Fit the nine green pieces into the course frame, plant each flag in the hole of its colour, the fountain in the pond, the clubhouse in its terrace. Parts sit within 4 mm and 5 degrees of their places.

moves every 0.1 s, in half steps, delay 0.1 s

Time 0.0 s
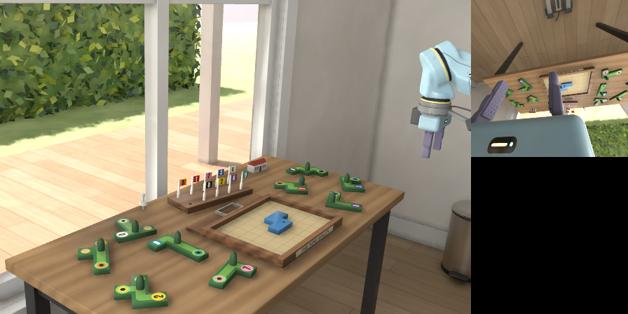C518 R612587525500600501439501421072e660559463

hold
R500496500
R500486500e500486500
R500474500e500472500
R500462500e500462500
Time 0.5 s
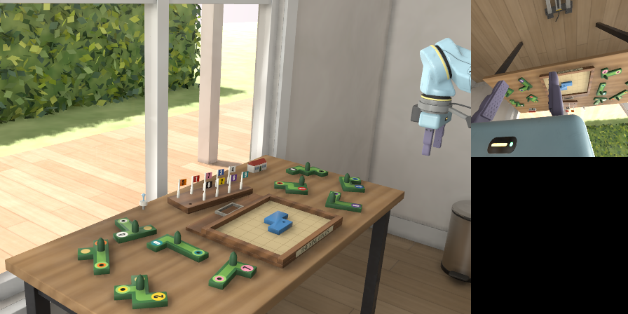C518 R612585525500600501439501421072e659558463

R500452500e499460503
R500450500e499458503
R500456500e498458501
R500458500e498460501
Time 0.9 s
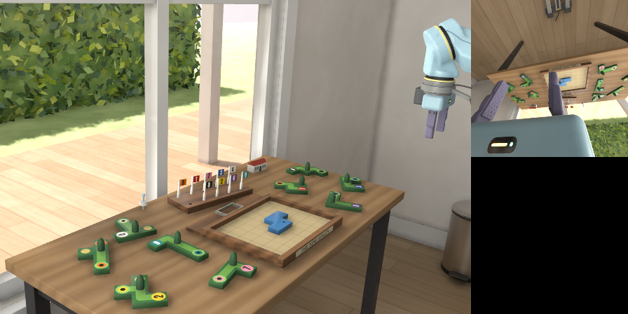C518 R612575525500600501439501421072e659550463

R500460500e500460500
R501460502e500460500
R500460500e500460500
R500460500e500460500
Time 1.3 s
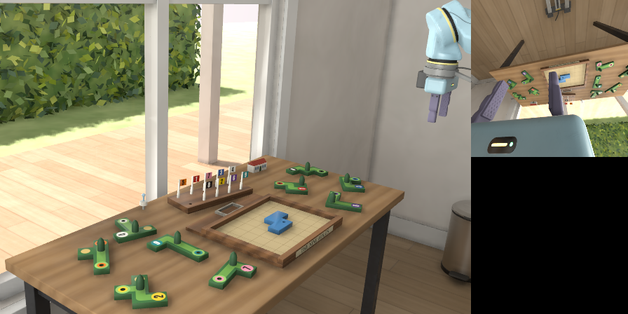C518 R612566525500600501439501421072e659541463

R500462500e500458500
R500462500e500458500
R500460500e500460500
R500458500e500460500
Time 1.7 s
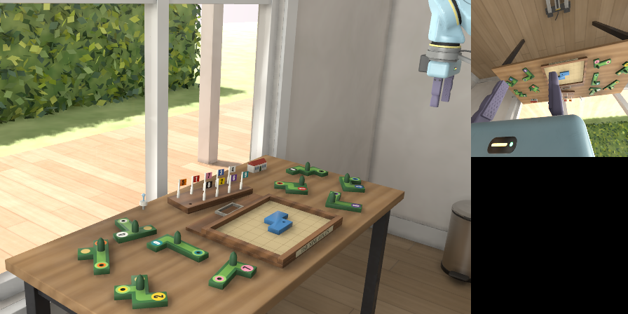C518 R612557525500600501439501421072e659532463

R500464500e502460499
R500472500e503458497
R500484500e503472497
hold
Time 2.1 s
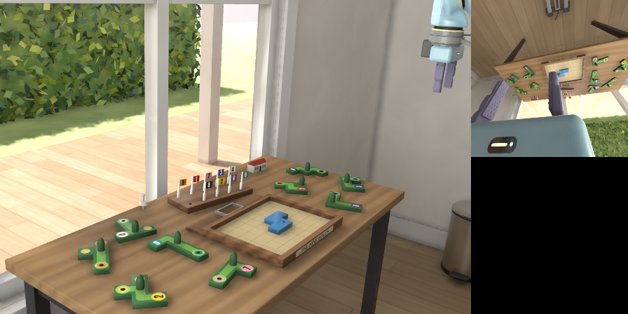C518 R612550525500600501439501421072e659523463

hold
hold
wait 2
B503500500
B510500500
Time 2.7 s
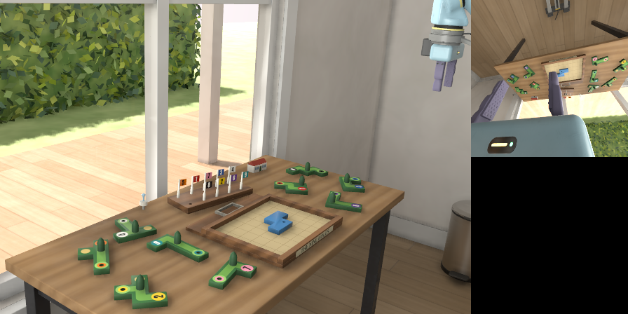C518 R612550525500600501439501421072e660522463

B521500500
B533500500
B542500500
B551500500
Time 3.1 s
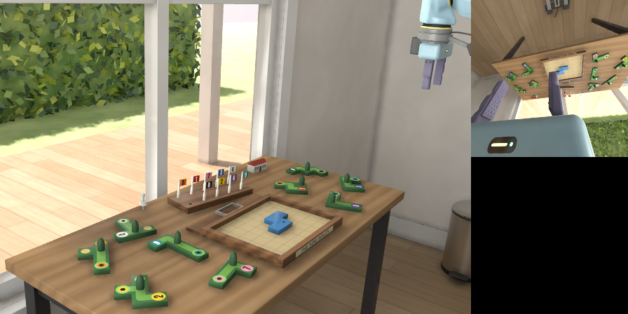C518 R607550529500600501439501421072e653522468

B557500500
B562501500
B564501500
B564500500
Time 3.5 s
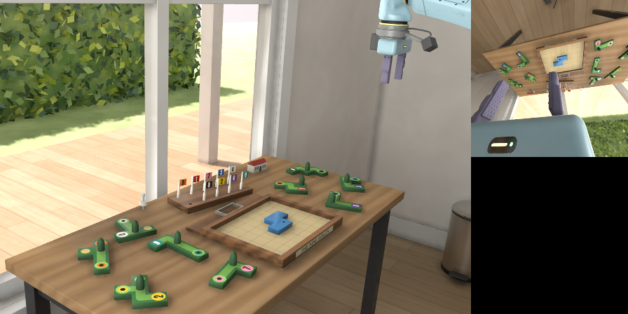C518 R586550544500600501439501421072e634522482

B561500500
B557500500
B551500500
B544500500
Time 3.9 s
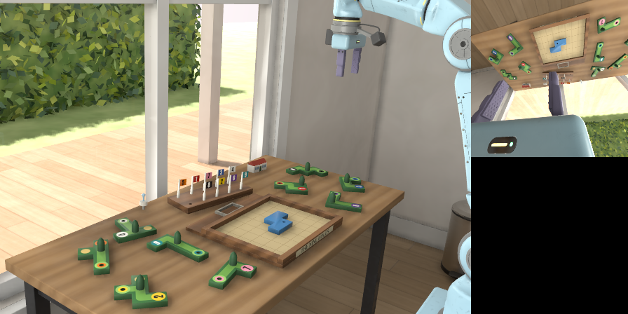C518 R564550561500600501439501421072e612522499

B534500500
B524500500
B512500500
hold
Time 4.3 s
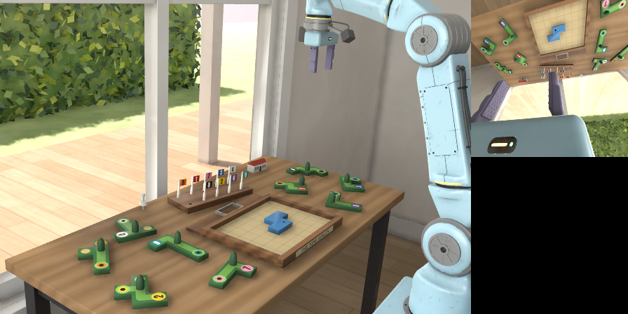C518 R551550571500600501439501421072e600522509

hold
hold
hold
hold
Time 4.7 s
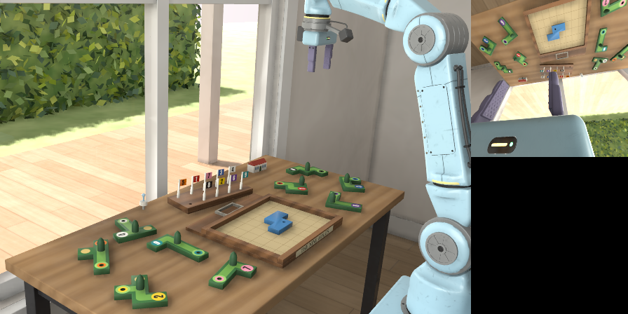C518 R551550571500600501439501421072e599522509

R502518514500496500460
R505540533500492500460
R509562551500490500460
R512578562500488500464
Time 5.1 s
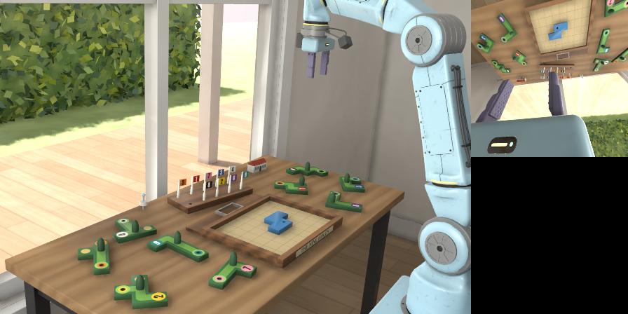C518 R552556576500600501443501418056e599522511

R512584569500486500500
R512586569500484500500
R512586569500484500500
R512584569500486500500
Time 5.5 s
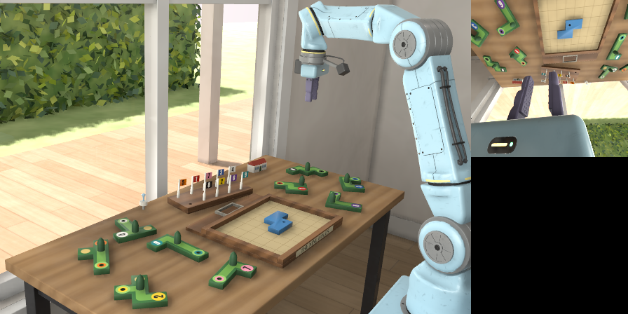C518 R554574591500600500452500412026e596525519

R511584567503486501500
R511584567503484501500
R512584569500484500500
R513586571500486500500
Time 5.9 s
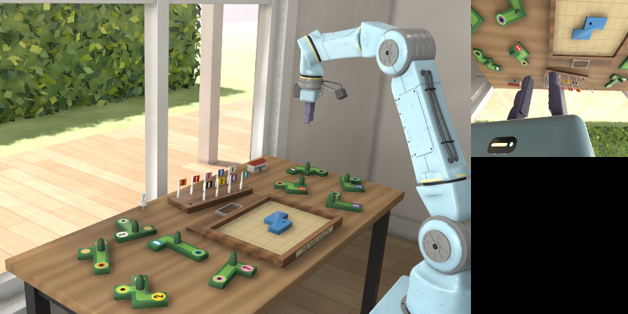C518 R557593606500600500463501407026e593531531

R512586569502486499500
R512586569502484499500
R513586571500484500500
R512584569501486502500
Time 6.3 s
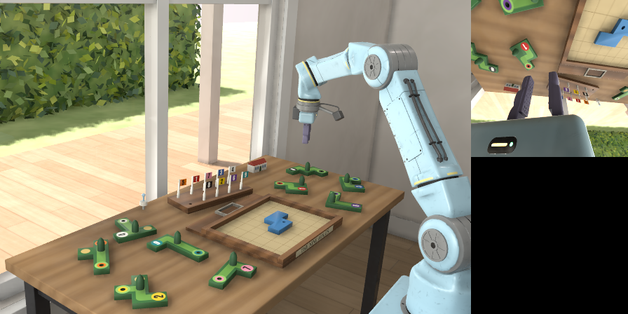C518 R560612621501600500474500403026e590541546

R512584569501486502500
R512586569500484500500
R512586569502486499500
R511582565502486499500
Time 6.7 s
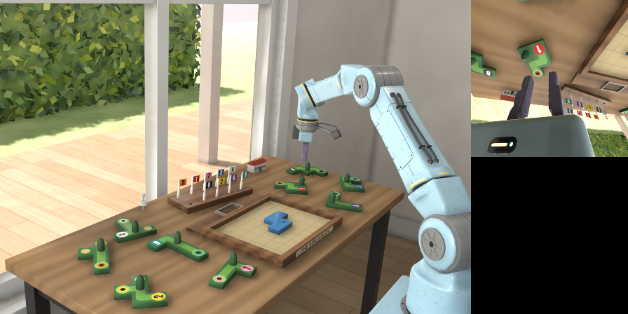C518 R562628634500600500484500401026e589555561

R508564553500488500500
R505544537501492502500
R504524520
hold
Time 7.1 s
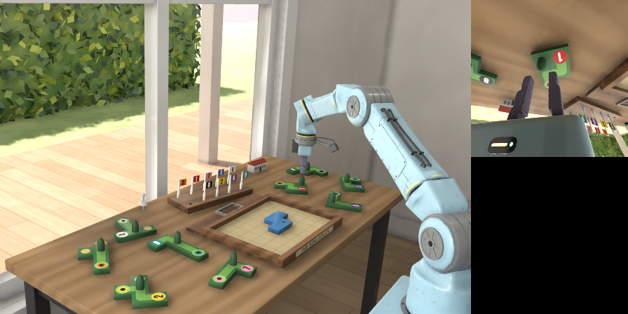C518 R565644646500600500493500400026e589570571

hold
hold
R500520500500498500500
R500542500
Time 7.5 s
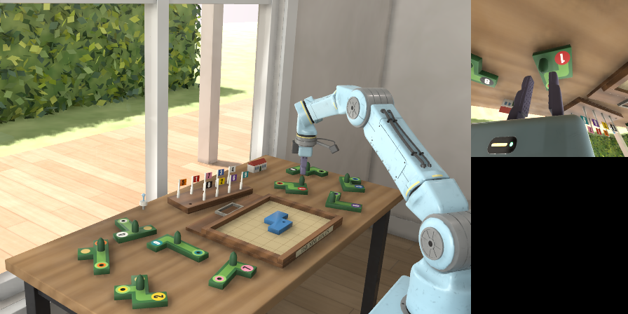C518 R565644647500600501493501400026e590571572

R500550500
R500538500
R499522503
R500508504
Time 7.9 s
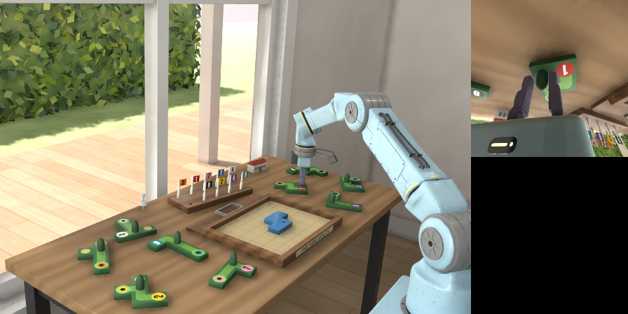C518 R565653647500600500494500400026e589575574

R500500504
hold
hold
R500500500501500497474
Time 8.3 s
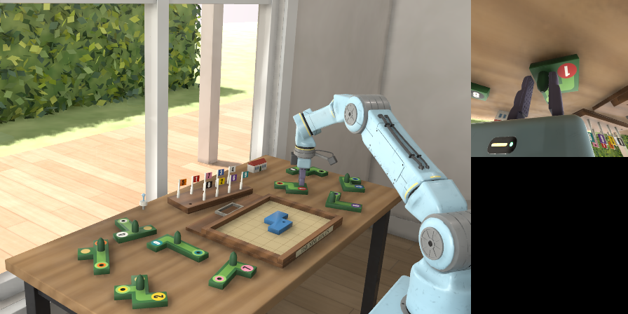C518 R565654647500600500494500400026e589576574

hold
R500500500500500500500
hold
hold
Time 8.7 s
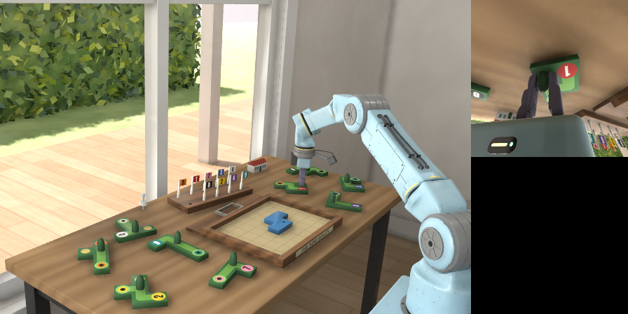C518 R565654648501600501494501400017e589576574

hold
R499496498
R497478493
R496458480500504500500
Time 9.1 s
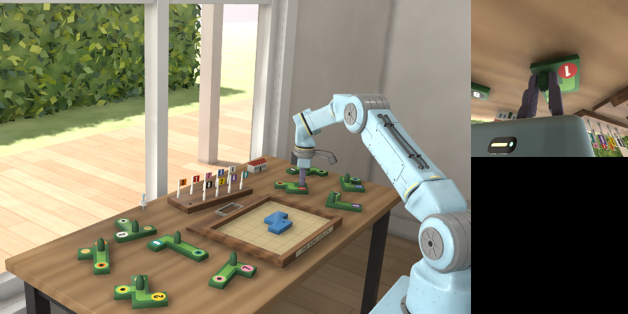C518 R565653647501600501493501400016e589576574

R488458446500508500500
R481470415500512500500
R476482397500516500500
R477490395500516500500
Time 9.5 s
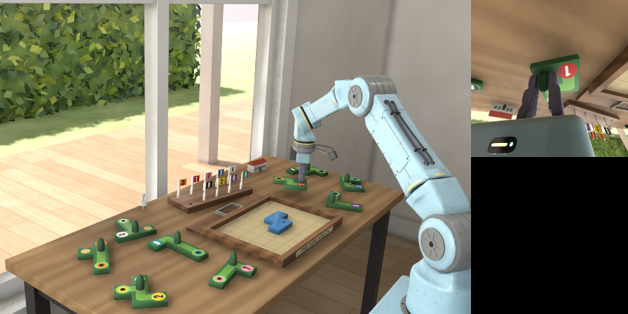C518 R561645634501600501487501401016e588562566

R475494391498516501500
R474494389498516501500
R475496391500516500500
R476496393500516500500
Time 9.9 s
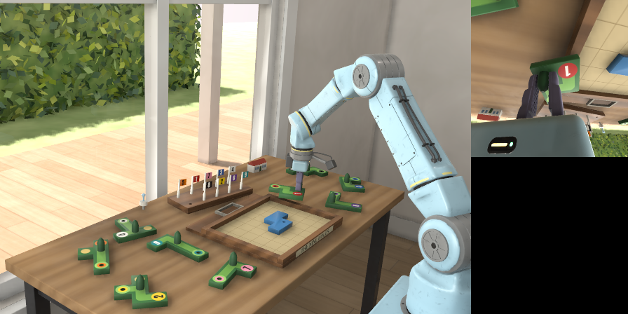C518 R556644610500600501474501403016e586548551

R475496391499518498500
R475494391499516498500
R475494391498516501500
R477494395498516501500
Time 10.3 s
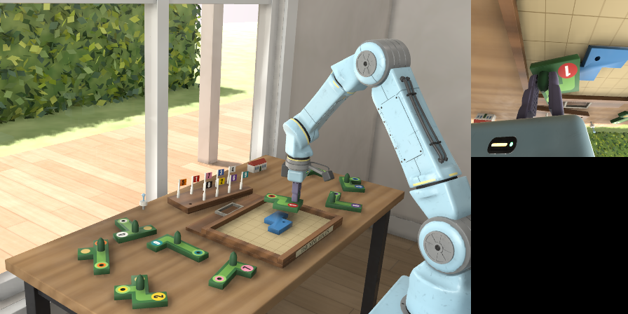C518 R551644589501600501464501407016e583538537

R474496394500516500500
R474496394500516500500
R476494393500516500500
R476494393500516500500
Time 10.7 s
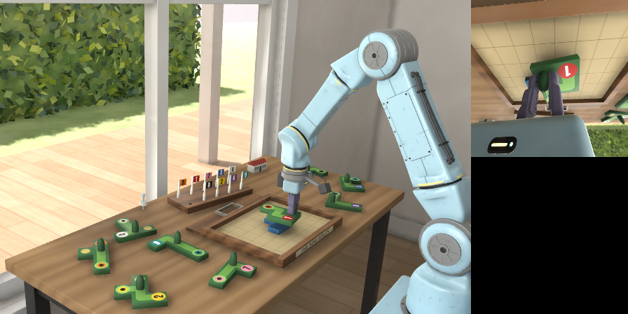C518 R544642562500600501451501413016e581532523

R477498395498516501500
R477502401498514501500
R482514427500510500500
R491526458499506498500
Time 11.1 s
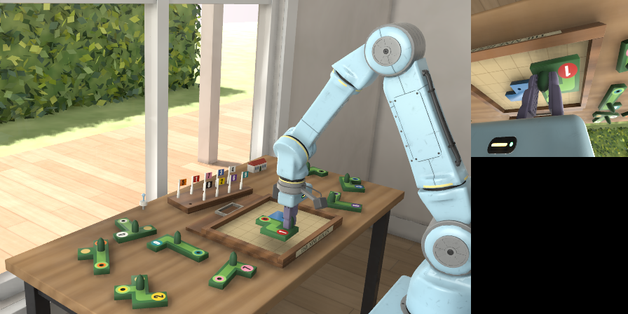C518 R539642540500600501441501419016e580528510

R496520486
hold
R500500500
hold
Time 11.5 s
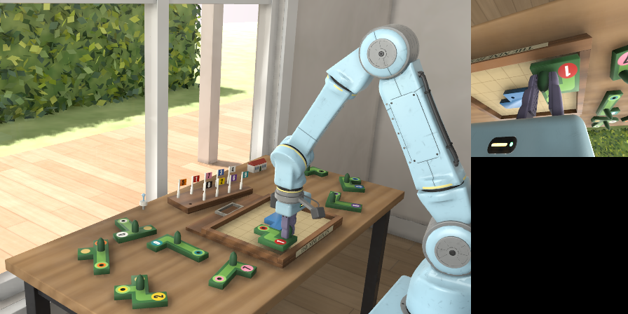C518 R538646537500600500440501420016e577529509

hold
R497502499500502500500
R494508501500504500500
R496510500
R498512501
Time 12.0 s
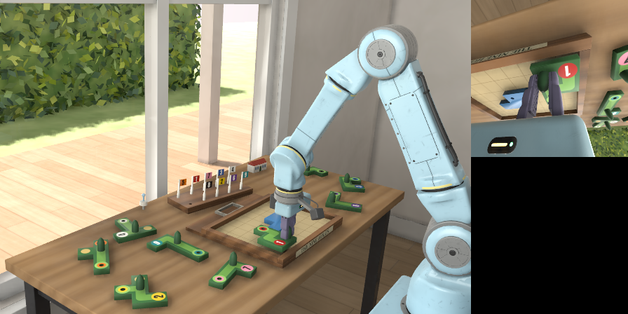C518 R538647537501600500439501421016e576529509

R501514497
R500516496
R500512496
R502510499
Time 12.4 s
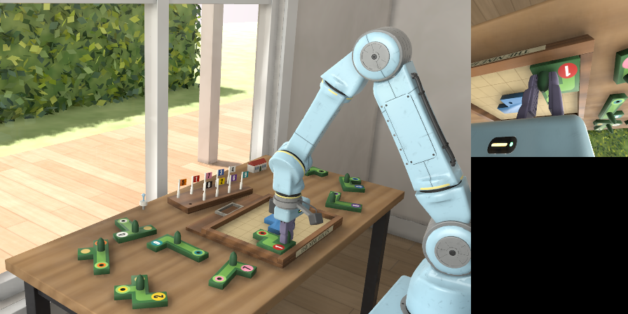C518 R538650536500600500439501421016e574530510

hold
R500502500500500500510
hold
hold
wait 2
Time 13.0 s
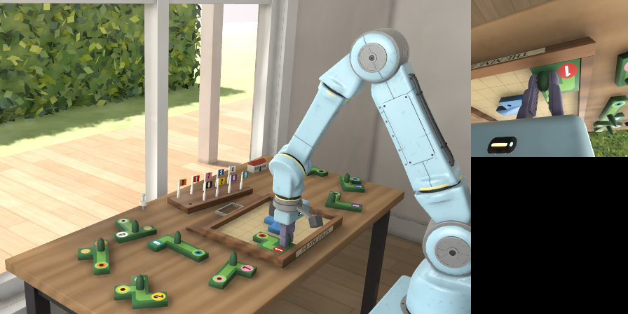C518 R538651536500600500439500421016e573531511

hold
R500496500
R499476498
R493454494
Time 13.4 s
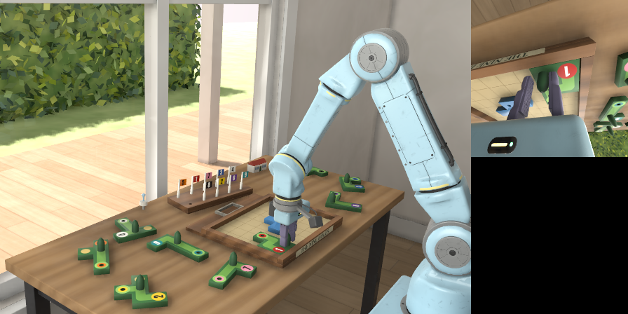C518 R538651536500600500439501421026e573531511

R475434482
R452428469500498500500
R426458454500496500500
R408500444500496500500
